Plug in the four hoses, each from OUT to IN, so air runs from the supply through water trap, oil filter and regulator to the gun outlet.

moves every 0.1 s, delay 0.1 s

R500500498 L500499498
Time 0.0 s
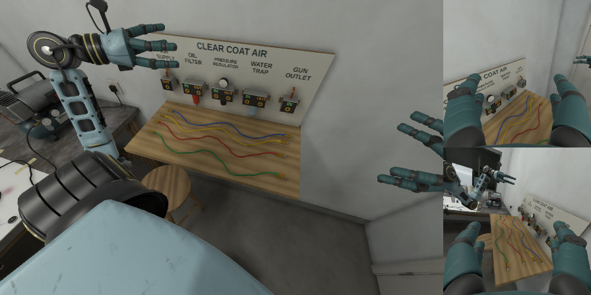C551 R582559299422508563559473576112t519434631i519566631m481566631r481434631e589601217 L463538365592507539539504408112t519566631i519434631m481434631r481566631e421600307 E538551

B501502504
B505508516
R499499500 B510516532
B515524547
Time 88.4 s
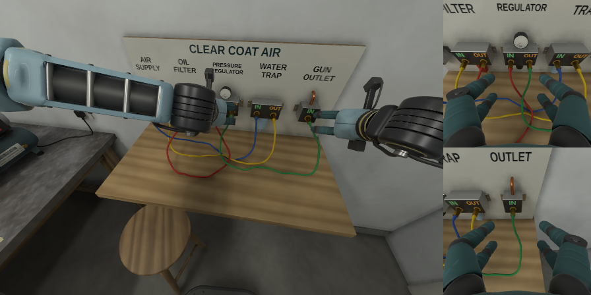C545 R572565340512558581599500485069t519457631i519543631m481543631r481457631e622541245 L492565353513558581599500484069t518542631i519457631m481458631r481543631e412515291 E504545

L494497494
hold
hold
hold
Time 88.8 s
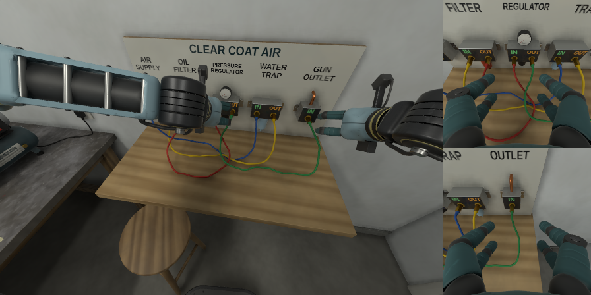C545 R572563336512560579599500485069t519457631i519543631m481543631r481457631e623541243 L489564350512560579599500484069t518542631i519457631m481458631r481543631e410514289 E504545

hold
hold
L500499499
hold
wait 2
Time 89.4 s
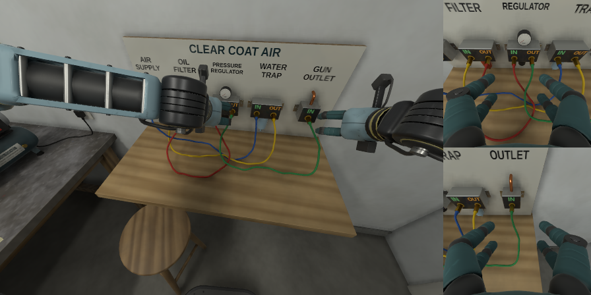C545 R572563336512561579599500485069t519457631i519543631m481543631r481457631e622541243 L489564350512560579599500484069t518542631i519457631m481458631r481543631e410514289 E504545

hold
hold
hold
hold
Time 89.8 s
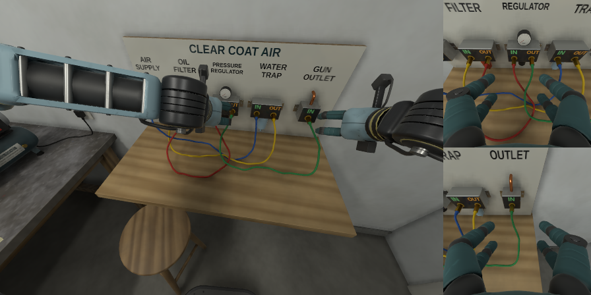C545 R572563336512561579599500485069t519457631i519543631m481543631r481457631e622541243 L489564350512560579599500484069t518542631i519457631m481458631r481543631e410514289 E504545

hold
hold
hold
hold
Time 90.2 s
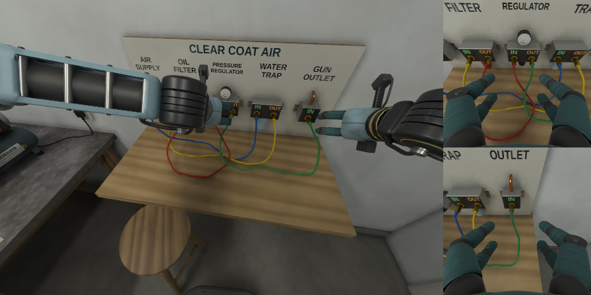C545 R572563336512561579599500485069t519457631i519543631m481543631r481457631e622541243 L489564350512560579599500484069t518542631i519457631m481458631r481543631e410514289 E504545

done
